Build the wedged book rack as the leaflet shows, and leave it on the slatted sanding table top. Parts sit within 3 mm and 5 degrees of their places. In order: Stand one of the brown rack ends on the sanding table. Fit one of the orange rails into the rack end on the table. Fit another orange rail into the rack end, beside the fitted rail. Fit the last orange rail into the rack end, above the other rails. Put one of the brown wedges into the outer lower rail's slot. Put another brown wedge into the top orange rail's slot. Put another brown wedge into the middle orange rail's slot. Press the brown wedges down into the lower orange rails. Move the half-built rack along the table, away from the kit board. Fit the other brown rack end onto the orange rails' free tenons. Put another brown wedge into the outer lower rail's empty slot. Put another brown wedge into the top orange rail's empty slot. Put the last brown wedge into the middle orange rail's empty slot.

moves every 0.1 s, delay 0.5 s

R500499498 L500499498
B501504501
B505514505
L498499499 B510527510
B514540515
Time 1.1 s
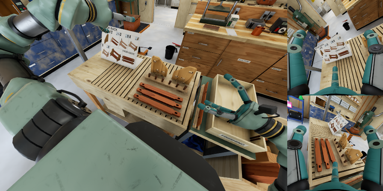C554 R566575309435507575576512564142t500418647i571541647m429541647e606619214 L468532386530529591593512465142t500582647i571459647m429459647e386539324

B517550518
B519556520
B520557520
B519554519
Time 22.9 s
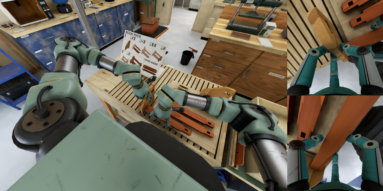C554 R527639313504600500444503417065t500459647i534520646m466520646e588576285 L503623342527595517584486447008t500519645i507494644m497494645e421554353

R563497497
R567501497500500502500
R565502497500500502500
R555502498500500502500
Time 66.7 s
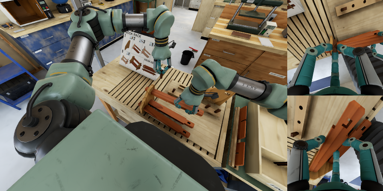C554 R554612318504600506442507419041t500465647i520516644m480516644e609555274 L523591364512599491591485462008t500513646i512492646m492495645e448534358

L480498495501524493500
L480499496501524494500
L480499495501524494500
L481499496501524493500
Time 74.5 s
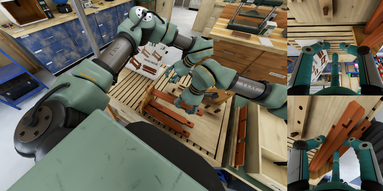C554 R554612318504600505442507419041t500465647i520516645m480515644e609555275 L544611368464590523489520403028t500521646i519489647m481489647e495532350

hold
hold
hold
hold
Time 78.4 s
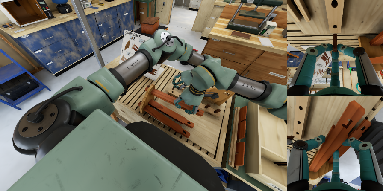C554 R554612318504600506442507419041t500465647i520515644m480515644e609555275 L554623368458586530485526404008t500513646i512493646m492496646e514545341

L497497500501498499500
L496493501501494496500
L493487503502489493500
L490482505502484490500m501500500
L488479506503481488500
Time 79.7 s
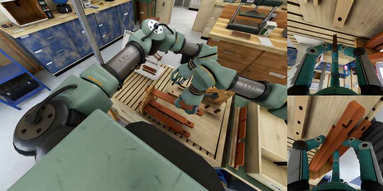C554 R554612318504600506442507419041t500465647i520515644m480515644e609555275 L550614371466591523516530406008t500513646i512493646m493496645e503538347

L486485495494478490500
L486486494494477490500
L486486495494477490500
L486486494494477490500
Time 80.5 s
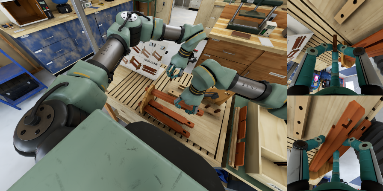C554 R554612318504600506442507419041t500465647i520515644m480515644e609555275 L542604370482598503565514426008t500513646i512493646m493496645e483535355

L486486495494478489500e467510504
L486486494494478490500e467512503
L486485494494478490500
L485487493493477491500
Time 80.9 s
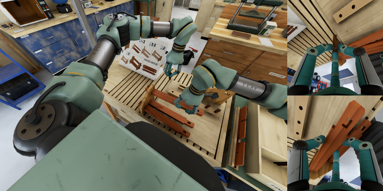C554 R554612318504600506442507419041t500465647i520515644m480515644e609555274 L538600368494600494583502444008t500513646i512493646m493496645e472538358

L484489493491477491500
L482492493489478493500
L480494492486480495500
L479496492484481496500
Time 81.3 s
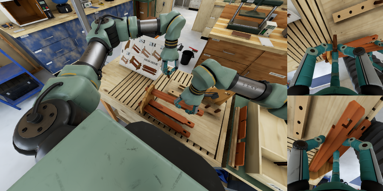C554 R554612318504600506442507419041t500465647i520515644m480515644e609555274 L534595367509599487594488467008t500513646i512493646m493496645e460541359

L478498492483481497500
L478499492483481498500
L477499492483482498500
L478499492482482498500
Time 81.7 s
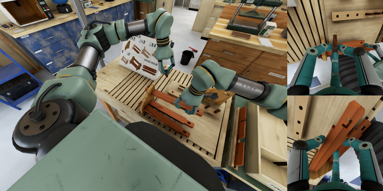C554 R554612318504600505442507419041t500465647i520515644m480515644e609556274 L530593365522596482597476493008t500513646i512493646m493496645e449546359

L477499492482482497500
L477499492482481497500
L477499492483481498500
L478499491483482498500
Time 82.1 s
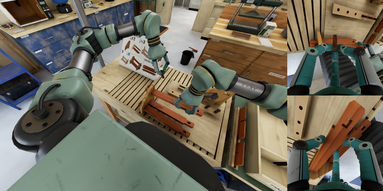C554 R554612318504600505442507419041t500465647i520515644m480515644e609556274 L523592363531591471595473519008t500513646i512493646m493496645e439551358

L478500491483482498500
Ri499489498 L478500491482482497500
L477500491482481497500
L477500491482481498500
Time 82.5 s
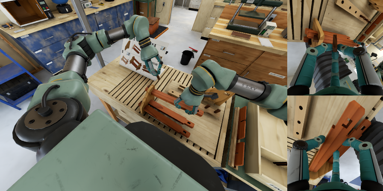C554 R554612318504600506442507419041t500465647i520515644m480515644e609556274 L516592361541583461588477542008t500513646i512493646m493496645e429555355

L477500492482482498500
L477502493482483499500
L476506495481484500500
L474510497480484502500
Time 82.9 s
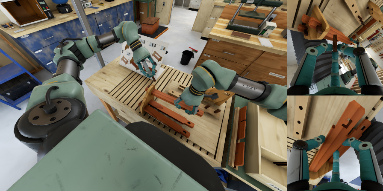C554 R554612318504600506442507419041t500465647i520515644m480515644e609556274 L509592358551574456576485563008t500513646i512493646m493496645e418559350

L473514499479486503500
L472516501479487504500
L472518501479487504500
L474524501480488504500
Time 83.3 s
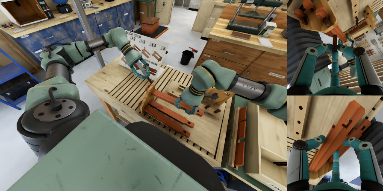C554 R554612318504600505442507419041t500465647i520515644m480515644e610556274 L502592356562563454561498579008t500513646i512493646m493496645e407560343

L479534499481489504500
L487547497485492503500
L498559495491495502500
L508560493
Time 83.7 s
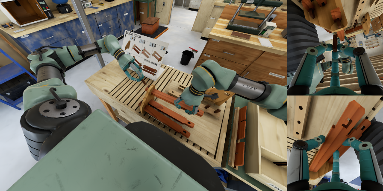C554 R554612318504600505442507419041t500465647i520515644m480515644e610556274 L494596356569554451547518586008t500513646i512493646m493496645e400560338

L517554491
L522538489
L526522487
L523509489
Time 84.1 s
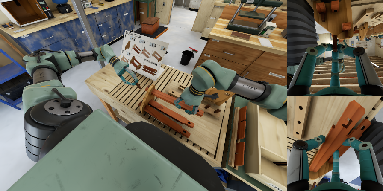C554 R554612318504600505442507419041t500465647i520515644m480515644e610556274 L487606356573546450535539585008t500513646i512493646m493496645e397562335

hold
L507499496
hold
hold
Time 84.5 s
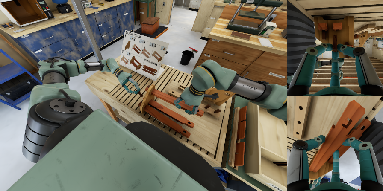C554 R554612318504600505442507419041t500465647i520515644m480515644e610556274 L491624354574544449533542585008t500513646i512493646m493496645e402570337

hold
hold
hold
L502498497
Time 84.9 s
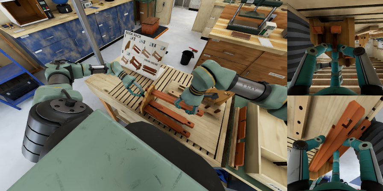C554 R554612318504600505442507419041t500465647i520515644m480515644e610556274 L496627352574545449533542585008t500513646i512493646m493496645e404573338

hold
Lm500501500
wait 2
L501498499500499499500
L502498499499499498500
L504498498500499499500
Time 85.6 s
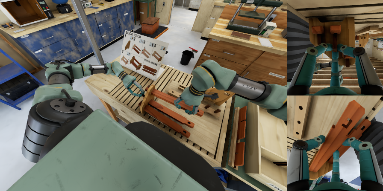C554 R554612318504600505442507419041t500465647i520515644m480515644e610556274 L497627352574545449533542585008t500513646i512493646m493496645e404573338

L505499496502499501500
L505499496
hold
hold
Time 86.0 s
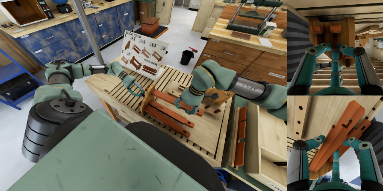C554 R554612318504600505442507419041t500465647i520515644m480515644e610556274 L497627352574544449533542585008t500513646i512493646m492496645e404573338

hold
L502500497502500503500
L503501495503500505500
L505502494504500507500
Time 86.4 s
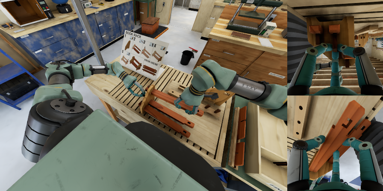C554 R554612318504600505442507419041t500465647i520515644m480515644e610556274 L498627351575545451532541585008t500513646i512493646m492496645e404573338

L505502495504500508500
hold
hold
L501499498i498504499m502500499
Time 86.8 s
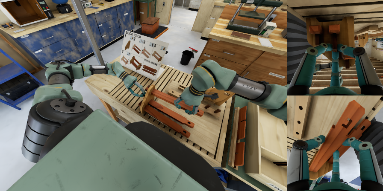C554 R554612318504600505442507419041t500465647i520515644m480515644e610556274 L499627351574546451531541586008t500513646i512493646m492496645e404573338

hold
hold
L502498498501500502500t500496498i495505497m503501498
L503499498502500504500t501493497i492507495m507504496
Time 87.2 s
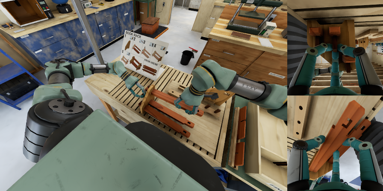C554 R554612318504600505442507419041t500465647i520515644m480515644e610556274 L500628350570553453528539587008t500513646i512493646m492496645e405572339

L504499497502500506500t501492497i491508495m507504496
L503499497502500506500t500494498i494506496m505503497
Lt500498499i498502499m501501499
L500499499t500501500i501499500m498499500
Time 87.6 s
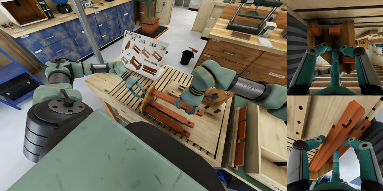C554 R554612318504600505442507419041t500465647i520515644m480515644e610556274 L500629350570554453528539588008t500513646i512493647m493496645e405572339

L498499499t500503499i502499500m497498500
L497499500t500504500i503498500m496498501
Lt500503500m497498501
L498498500m496498501
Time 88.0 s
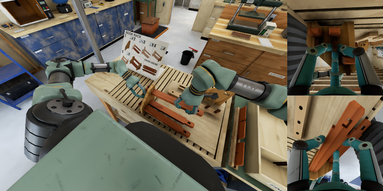C554 R554612318504600505442507419041t500465647i520515644m480515644e610556274 L501629350567559454526539588006t500513646i512493646m494497644e406571340

L495495503501501502500m496497501
L490492507502501504500m496498501
L484493511502501505500m497498501
L481498512t500501500
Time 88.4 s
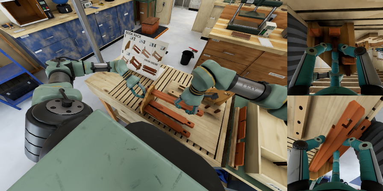C554 R554612318504600505442507419041t500465647i520515644m480515644e610556274 L501629350566560455525539588012t500516646i514492646m491495644e406571340

L481505512501501502500
L484510510
L490515506
L496516501
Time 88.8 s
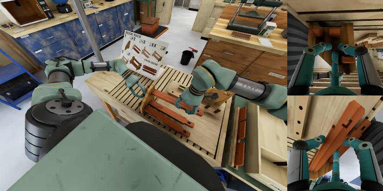C554 R554612318504600505442507419041t500465647i520515644m480515644e610556274 L499628351565561455525539589018t500517646i515491647m487492646e405570340

L504512496
L509505492
L512499489
L513495488
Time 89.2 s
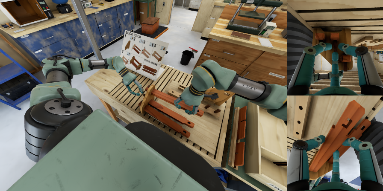C554 R554612318504600505442507419041t500465647i520515644m480515644e610556274 L493629356562564455525539589020t500518646i515491647m485491646e404569340

L513493488
L513492489
L512490490
L510489492
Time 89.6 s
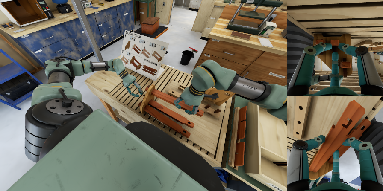C554 R554612318504600505442507419041t500465647i520515644m480515644e610556274 L493634356562564455525539589020t500518646i515491647m485491646e406571340

L509492493e503496504
L507498494m498499501e505500504
L505506494
L503510496
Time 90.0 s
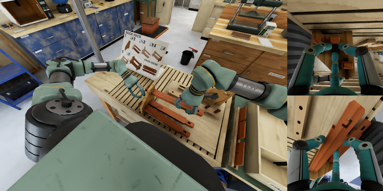C554 R554612318504600505442507419041t500465647i520515644m480515644e610556274 L497633353562564455525538589020t500518646i515491647m485491646e406571340

L502509497
hold
hold
L500499498
